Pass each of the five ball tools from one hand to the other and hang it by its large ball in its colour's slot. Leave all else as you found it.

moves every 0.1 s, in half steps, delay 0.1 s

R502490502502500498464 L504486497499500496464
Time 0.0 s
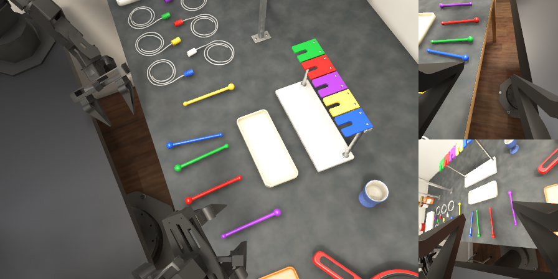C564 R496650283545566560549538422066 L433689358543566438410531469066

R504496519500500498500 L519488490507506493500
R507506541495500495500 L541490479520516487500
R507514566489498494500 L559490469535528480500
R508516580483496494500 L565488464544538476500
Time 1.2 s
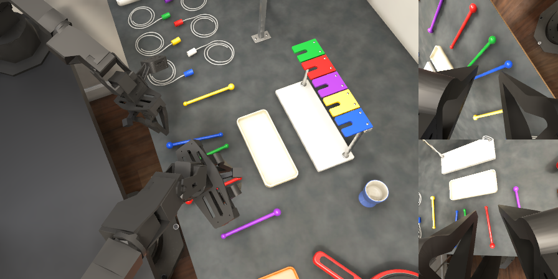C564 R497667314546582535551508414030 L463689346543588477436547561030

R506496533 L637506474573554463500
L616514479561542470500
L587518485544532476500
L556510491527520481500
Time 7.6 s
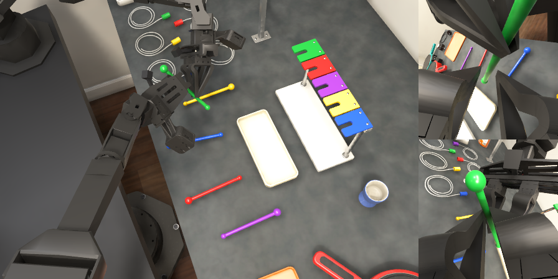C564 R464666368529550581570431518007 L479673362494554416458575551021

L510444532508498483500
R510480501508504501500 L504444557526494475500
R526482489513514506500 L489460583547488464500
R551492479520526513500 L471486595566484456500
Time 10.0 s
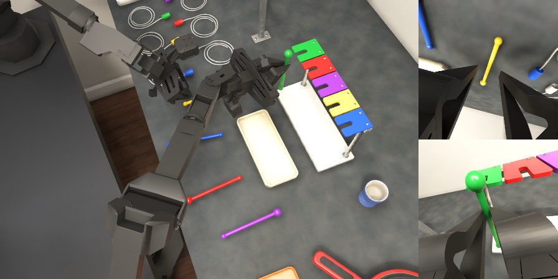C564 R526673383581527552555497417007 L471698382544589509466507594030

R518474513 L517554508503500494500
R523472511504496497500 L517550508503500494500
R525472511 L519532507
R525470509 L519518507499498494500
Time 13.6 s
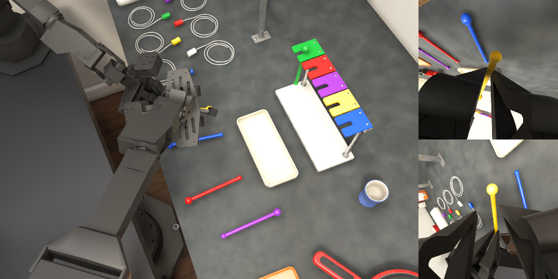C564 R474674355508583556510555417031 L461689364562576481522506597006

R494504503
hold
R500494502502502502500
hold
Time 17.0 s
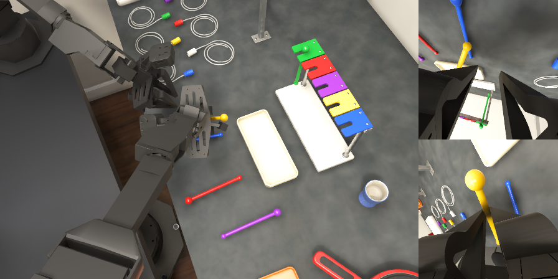C564 R486685351521582554515551416007 L469691367555584498491508599030

R657452424496494427500 L577524407497482508500
R650458435492494424500 L558516425497486504500
R642458452490492422500 L541508449498490502500
R636448478489490418500
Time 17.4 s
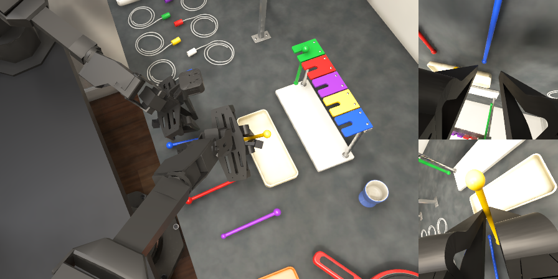C564 R511683339550571549532537413007 L478697355550586503482507598030

R635440504489490414500
R627448531488490412500
R616446556490492412500
R594448567490492424500 L507480493497500496500
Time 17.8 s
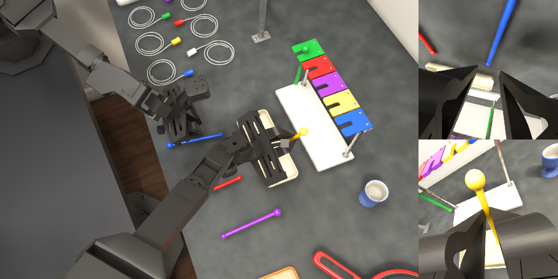C564 R531678340575547547546514413007 L479698354550587504480506598030

R572454564494492441500
R552462551497492463500
R540470534
R528474520
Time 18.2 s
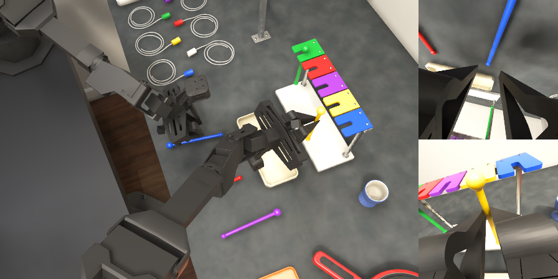C564 R540675348582530549552498414007 L479698354550587504480506598030

R517476512503498494500
hold
hold
R507478511 L519502494497500494500
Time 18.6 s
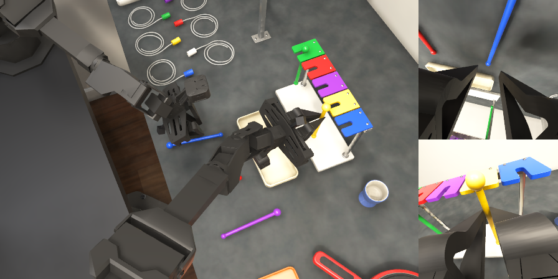C564 R541675349582529549552498415007 L479698354550587504480506598030

R510480513 L529526498
R514480514 L534540501497502492500
R518478513504498499500 L536538505
R521476511 L532524504
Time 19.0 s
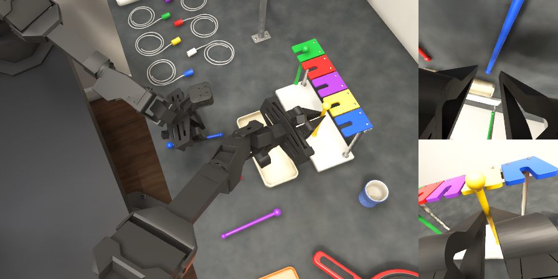C564 R542675350582529550553497415007 L482706354550586504481507598030

R523476511 L526510501
R526478514504498497500 L521496497
R528480516504496497500 L517488494
R528482518
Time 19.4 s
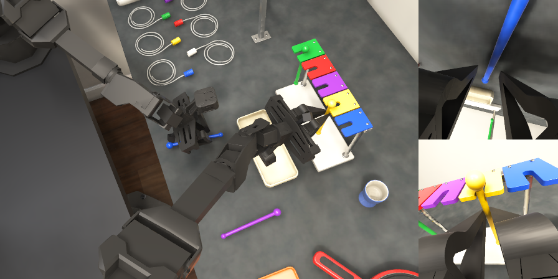C564 R545675352581529551554498416007 L484711355551586504481507598030

R524484517503496496500
R516482514
hold
hold
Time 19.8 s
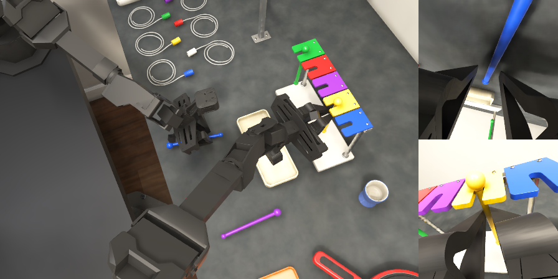C564 R548676353581529551554497416007 L484711354551586504481507598030

hold
R503480508504498497512 L513478496497500494469
hold
hold
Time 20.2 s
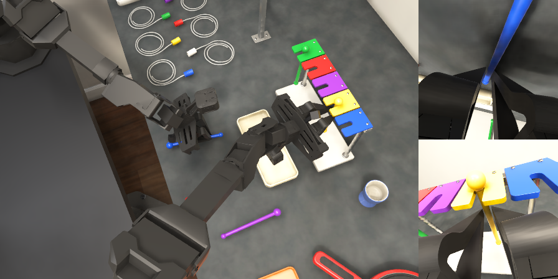C564 R548676353580529552555498416019 L484711354551586504481507598006

hold
R497476504503500496512 L511472495
R475466491504500497500 L511428493495500493500
R447456477505498495500 L512378489491502493500
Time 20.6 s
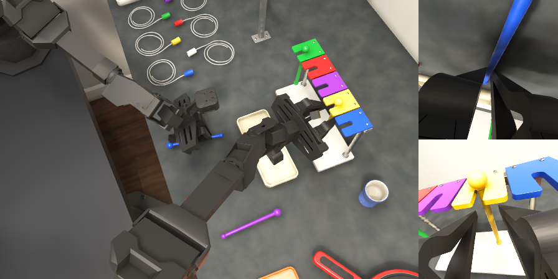C564 R548677353580530552555497416031 L484711354551586504481507598006

R413450470498488488500 L511342491474510501500
R390438475487474478500 L513320492454518510500
R365446486472460468500 L516336504437522520500
R347452496463450463500 L518370519430524527500
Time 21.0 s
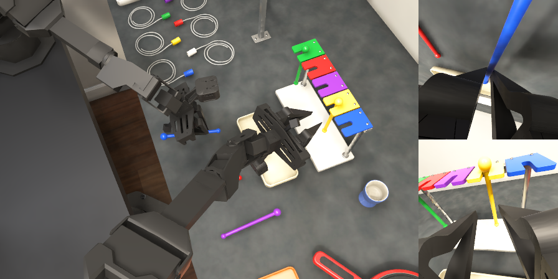C564 R532676348577530557562487423031 L483696353542590486491520598006

R334452506457444460500 L515410524427524535500
R327450513455440460500 L507436521426526539500
R324450515457442460500 L502448516430526537500
R326452515459444462500 L496460516439524534500
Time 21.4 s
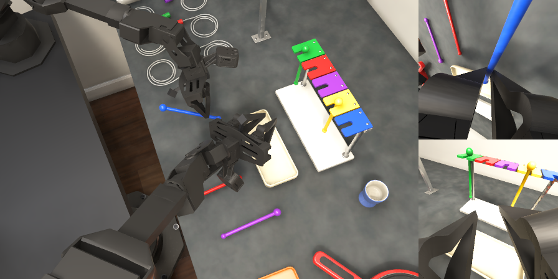C564 R506674349563533571576454454031 L484688358518584449496552585006

R333452514459444462500 L498452512450520526500
R336452516458444464500 L499446510461516517500
R344448523461444462500
R352448533464446465500
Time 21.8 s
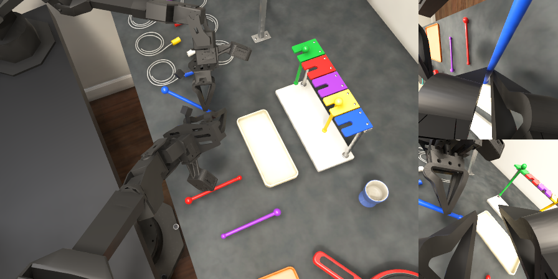C564 R480671352547542578570429496031 L483685361501572431494569572006

R371464541466450469500
R397478547469456474500 L503474494
R434488542476468481500
R465498536483478490500
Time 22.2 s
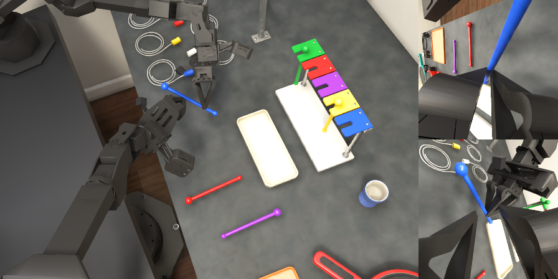C564 R462670357534551579551420530031 L483684361500571430494570571006

R486496526
R496488518500496500500
R500484512
hold
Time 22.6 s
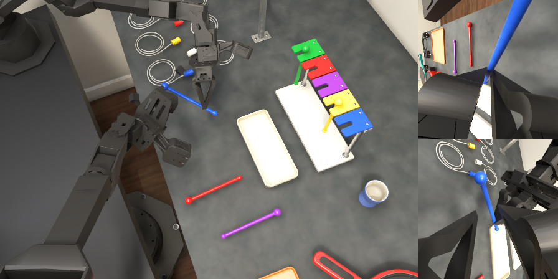C564 R460672359531555577548421537031 L483684361500571430494570571006

R503484510
R507490521
R514498532504498499500
R519504541
R520508547506496501500
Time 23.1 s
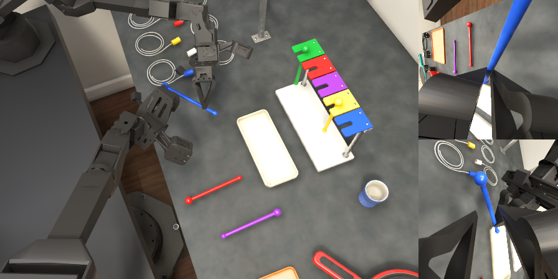C564 R461674362531555577548421537031 L483684361500571430494570571006

R520506545
R517504541
R512496530
R505488521504498499469
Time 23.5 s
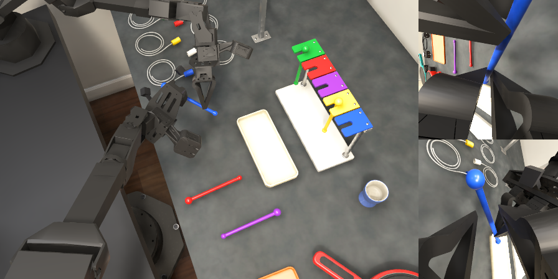C564 R464678367530555578548421537031 L483684361500571430494570571006

hold
hold
hold
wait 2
L503478494497502496515
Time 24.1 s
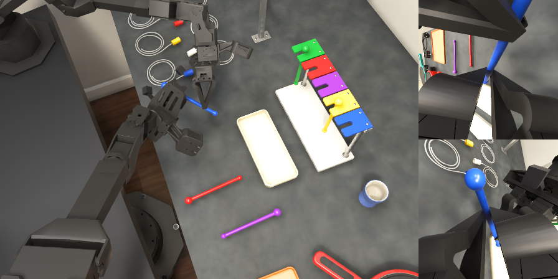C564 R464678368530555578548421537007 L483684361500571430494570571006

hold
hold
hold
L507456505499498492509
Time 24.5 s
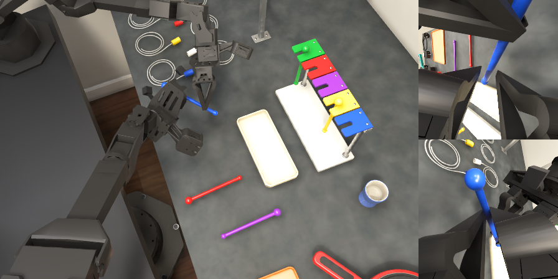C564 R464678368530555578548421538007 L483684360500571430494570571021

L511420520502496486500
R510478501510506501500 L512402534511488479500
R526472483517514506500 L502398547522478473500
R551474464524524513500 L486408557533466468500
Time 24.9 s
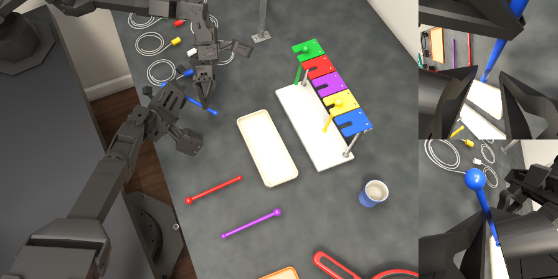C564 R464678368530554578550421535007 L483681363503574433494567574030

R576474448530532516500 L464428562543460465500
R603462441540540519500 L436440568551454462500
R626462436547546522500 L415444575562450460500
R642464434551552525500 L406444582564450456500
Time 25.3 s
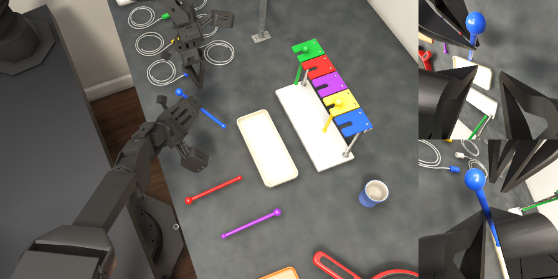C564 R475680360539548578566426512007 L478676374527586457482549585030

R652468434551554527500 L408442585560456458500
R658466436553556527500 L423446578549468462500
R661464441555558529500 L440448569536478473500
R667462444555560529500 L463454550523488481500
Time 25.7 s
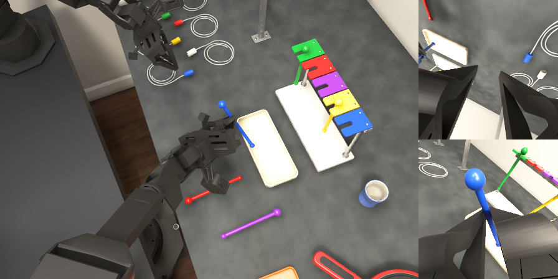C564 R499679349556536574576443470007 L463672386549587495465525590030

R671470444554562533500 L480460530
R670468452554562533500 L492468513505500491500
R663468459554560533500
R641472472547552528500 L498472500
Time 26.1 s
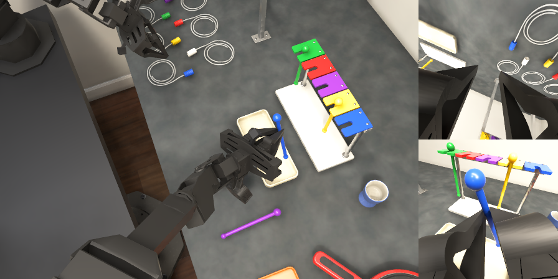C564 R525676340573530561568472432007 L459670392552585504462519591030

R613474487540542521500
R580478505528528514500
R554478515517514506500
R534480517510504501500
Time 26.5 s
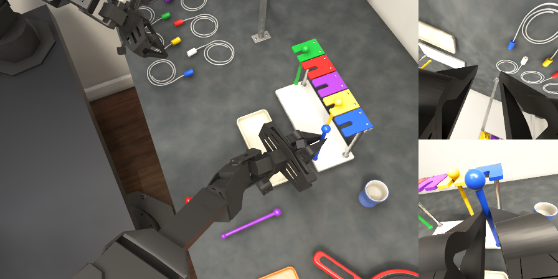C564 R543675337582530549553494415007 L459671392552585504462518591030

hold
hold
hold
R505478509
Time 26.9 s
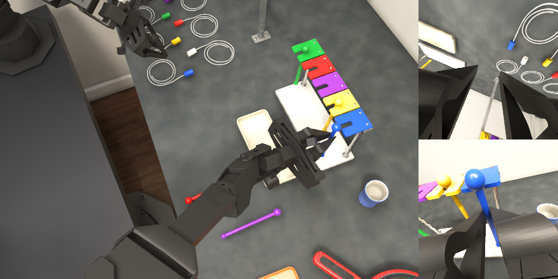C564 R545675338582530548552495415007 L459671392552585504462518591030

R509478509
R513478510503498496500
R517480510
R521480511503496496500
R523480511
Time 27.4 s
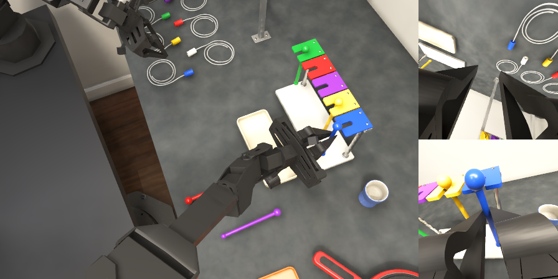C564 R546675338582530549553495415007 L459671392552585504462518591030

R523480511
R524482513504498497500
R528482516503496496500
R530484516
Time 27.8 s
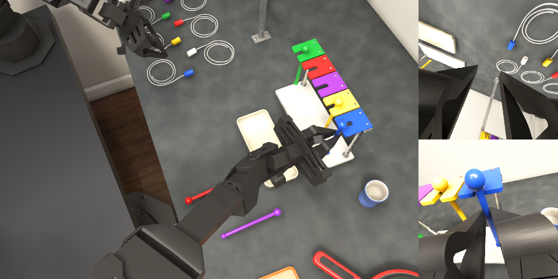C564 R549676339581530550554495416007 L459671392552585504462518591030

R530486516504496497500
R522486515
R515484512
hold
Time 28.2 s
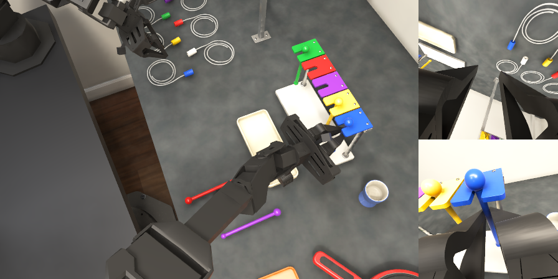C564 R553677341580530552555495417007 L459671392552585504462518591030

hold
hold
R503482506502500498512
hold
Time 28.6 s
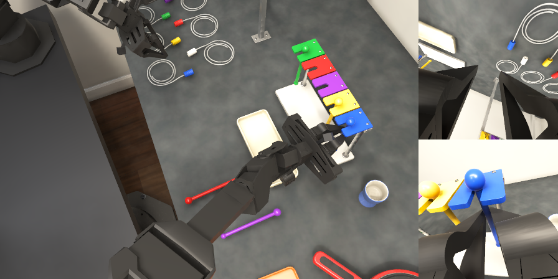C564 R553677341580529552555496417009 L459671392552585504462518591030

hold
hold
R488472500504498497512
R461462487507498495500
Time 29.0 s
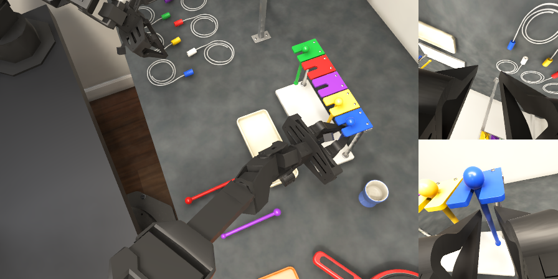C564 R553677341580530551555495417031 L459671392552585504462518591030

R430458464503500504500
R405450441497502520500
R386458428489502535500
R373478426486504547500
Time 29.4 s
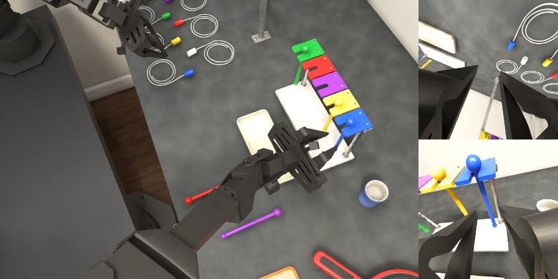C564 R540677333577540549555496417031 L459671392552585504462518591030

R362494433485508552500
R350504448487510553500
R342514463489512553500
R338524474489512551500
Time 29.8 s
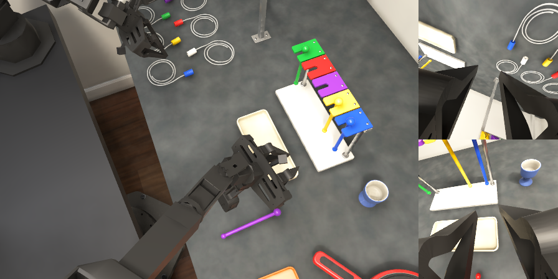C564 R518680324564565540554499416031 L459671392552585504462518591030

R343542481487512549500
R352562490484510546500
R383564502487508539500
R421554516492504527500
